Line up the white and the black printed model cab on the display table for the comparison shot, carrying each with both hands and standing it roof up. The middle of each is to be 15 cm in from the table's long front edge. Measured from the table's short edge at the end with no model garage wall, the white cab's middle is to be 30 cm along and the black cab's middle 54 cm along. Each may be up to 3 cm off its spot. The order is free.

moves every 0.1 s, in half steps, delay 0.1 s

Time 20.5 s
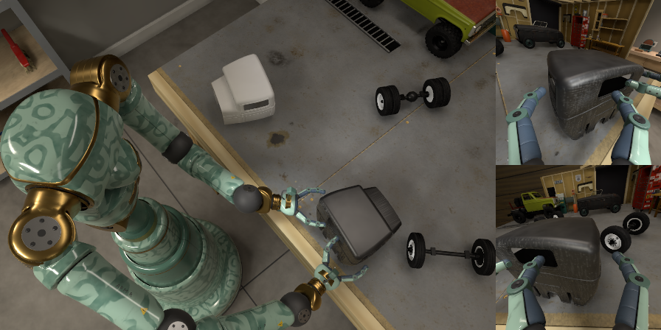C563 R543716302574513566566508425071t500459597i500540597e456681262 L531716327599514490491492401069t500541597i500461597e441718372

R520502524t500503500i500496500 L528502498t500497500i500505500e520490482
R514500518t500503500i500496500 L520502500t500497500i500505500e512492482
R506498510t500501500i500496500 L510500500t500497500i500505500e508494488
Rt500497500i500496500 Lt500497500i500505500e504496496
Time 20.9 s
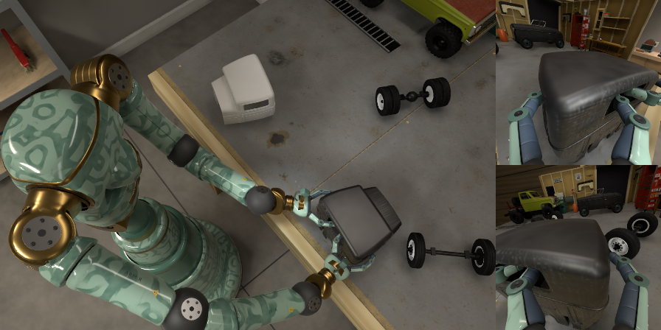C563 R548717305574513566566508425063t500462597i500536597e460682268 L537716326599514490491492401059t500537597i500467597e443716369

Ri500496500 Lt500497500i500505500
Ri500496500 Lt500497500i500505500
Ri500496500 Lt500497500i500505500
Ri500495500 Lt500496500i500505500
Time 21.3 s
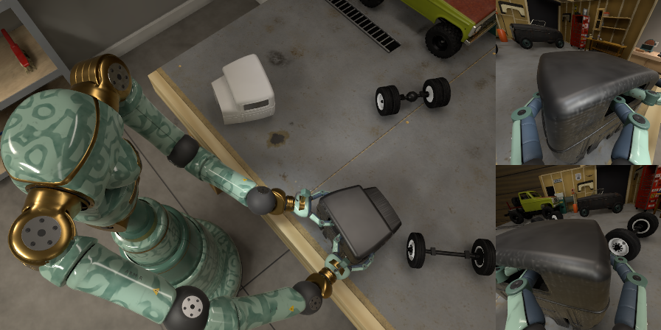C563 R548717305574513566566508425062t500459597i500531597e460682269 L537716326599514490491492401050t500533597i500473597e443716369

Ri500495500 Lt500496500i500505500
Ri500495500 Lt500496500i500505500
Ri500495500 Lt500497500i500505500
Ri500495500 Lt500496500i500505500
